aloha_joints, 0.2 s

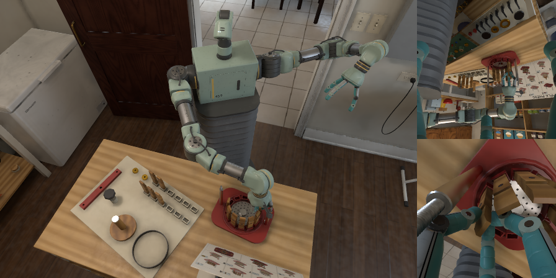R joints 84 2 -90 57 -123 98 -42, 598 35 135, 3 8 -100, -38 -92 -9, 5, tips 0 -15 147, 6 6 144, -6 6 144. L joints 111 107 -78 109 -99 129 22, 257 467 363, 22 -54 -82, 65 71 -29, 142, tips 0 82 147, 71 -41 147, -71 -41 147. Torso joints 493. Base. Camera 1009 -220 1279, -58 7 -81, 18 98 -4
[1.935, 1.861, -1.356, 1.908, -1.725, 2.253, 0.389, 1.00, 0.000, 0.082, 0.147, 0.071, -0.041, 0.147, -0.071, -0.041, 0.147, 1.473, 0.031, -1.579, 0.990, -2.145, 1.704, -0.740, 0.04, 0.000, -0.015, 0.147, 0.006, 0.006, 0.144, -0.006, 0.006, 0.144, 0.493, 0.000, 0.000, 0.000]

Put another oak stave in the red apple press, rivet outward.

[1.934, 1.860, -1.357, 1.907, -1.725, 2.253, 0.389, 1.00, 0.000, 0.082, 0.147, 0.071, -0.041, 0.147, -0.071, -0.041, 0.147, 1.472, 0.030, -1.579, 0.988, -2.145, 1.703, -0.740, 0.00, 0.000, -0.016, 0.147, 0.007, 0.006, 0.144, -0.007, 0.006, 0.144, 0.493, 0.000, 0.000, 0.000]
